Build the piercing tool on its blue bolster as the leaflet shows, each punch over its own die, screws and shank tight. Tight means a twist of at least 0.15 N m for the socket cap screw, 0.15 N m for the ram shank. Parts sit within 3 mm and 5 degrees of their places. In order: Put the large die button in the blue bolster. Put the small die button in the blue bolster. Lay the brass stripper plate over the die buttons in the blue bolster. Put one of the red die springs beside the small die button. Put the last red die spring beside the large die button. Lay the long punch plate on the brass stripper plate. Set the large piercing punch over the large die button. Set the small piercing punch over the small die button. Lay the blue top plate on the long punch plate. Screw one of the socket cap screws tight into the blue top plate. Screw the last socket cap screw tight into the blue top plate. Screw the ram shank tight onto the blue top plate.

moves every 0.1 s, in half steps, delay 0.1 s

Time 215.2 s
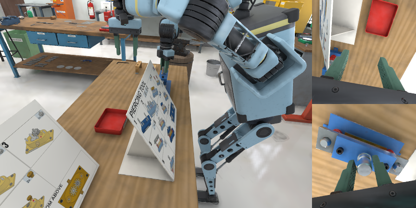C534 R516600488500600500555500417032e538549563 L473557424500600500401500512057e529513373

R500500500501390502500
R500500500500390500500
R500500500500390500500
R500502500500392500500
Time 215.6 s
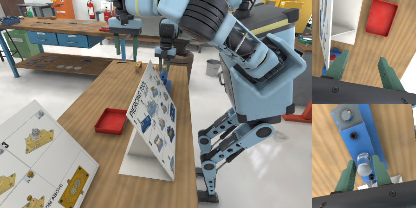C534 R516599488500600500599500484032e538549563 L473556424500600500401500512057e529513373

R500502500500390500500
R500500500500390500500e500498500
R500498500500390500500
R500498500501390502500
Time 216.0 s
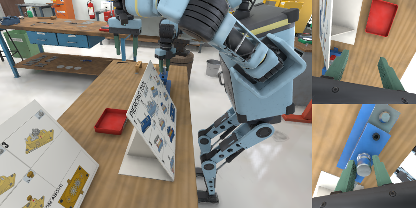C534 R516600488500600500578500562032e538550563 L473557424500600500401500512057e529513373

R500500500500390500500
R500500500500390500500
R500500500500390500500
R500502500500390500500
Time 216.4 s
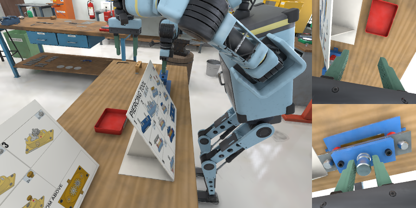C534 R516599488500600500496500600032e538551563 L473556424500600500401500512057e529513373

R500502500500390500500e500498500
R500500500501392502500
R500498500501390502500
R500500500500396500500
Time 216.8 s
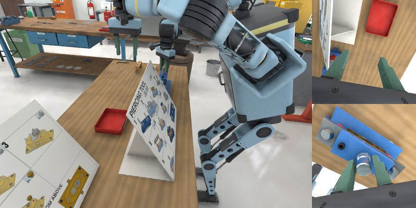C534 R516599488500600500431500572032e538551563 L473557424500600500401500512057e529513373

R500502500500436500500
R500500500500478500500
hold
R500500500500500500468
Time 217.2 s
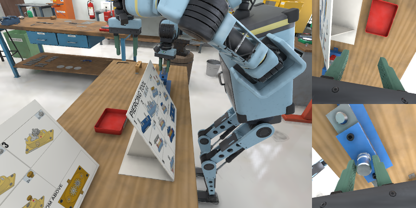C534 R516599488500600500408500540032e538552563 L473556424500600500401500512057e529513373

hold
hold
hold
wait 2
R500500500500546500500
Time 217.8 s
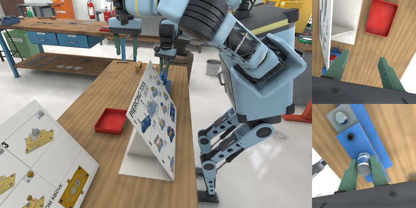C534 R516600488500600500408500540024e538552563 L473556424500600500401500512057e529513373

R500500500500592500500
R500500500500608500500e500492500
R500500500499610498500
R498500501499610498500
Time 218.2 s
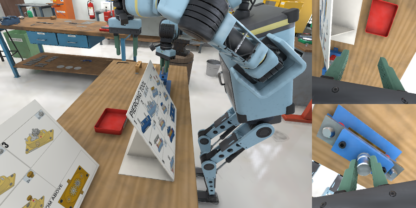C534 R516600488500600500442500582024e538551563 L473557424500600500401500512057e529513373

R500500500499610498500
R500500500500610500500
R500500500500610500500e501492502
R498500501497610499500
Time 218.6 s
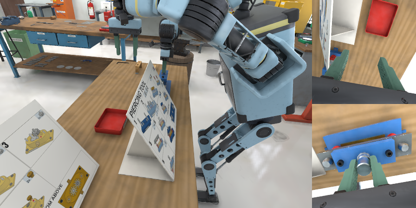C534 R516600487500600500522500598024e538551563 L473556424500600500401500512057e529513373

R498500501497610499500
R499500503498612501500
R499500502500610500500
R499500503500608500500e501492502
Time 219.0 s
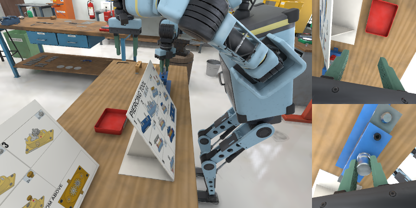C534 R516600487500600500592500540024e538550563 L473557424500600500401500512057e529513373

R501500502500610500500
R501500502500610500500
R501500502500610500500
R501500502500610500500e501494502
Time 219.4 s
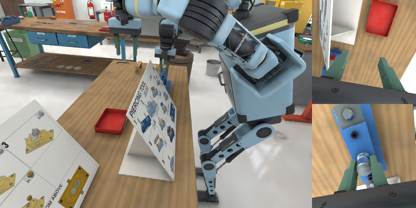C534 R516600487500600500595500469024e538549563 L473557424500600500401500512057e529513373

R501500502498610501500
R501500502498610501500
R501500502500610500500e503490501
R501500502499610498500
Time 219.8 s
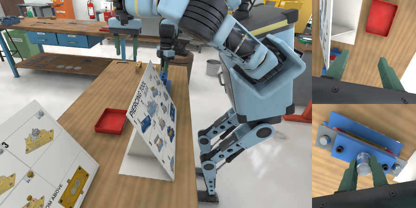C534 R516600487500600500531500405024e538548563 L473557424500600500401500512057e529513373

R501500502499610498500
R500500500499610498500
R500500500499610498500
R502500499498610501500e501490502
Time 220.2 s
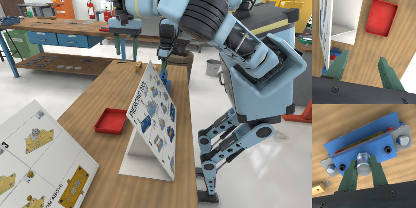C534 R516600488500600500460500408024e538547563 L473557424500600500401500512057e529513373

R500500500498610501500
R500500500499610498500
R500500500500602500500
R500500500498564501500
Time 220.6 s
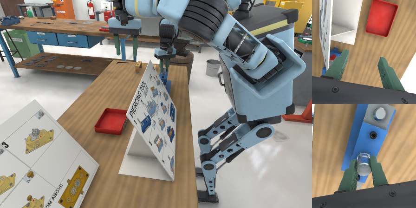C534 R516600488500600500403500477024e538546563 L473556424500600500401500512057e529513373

hold
R500500500500504500500
hold
hold
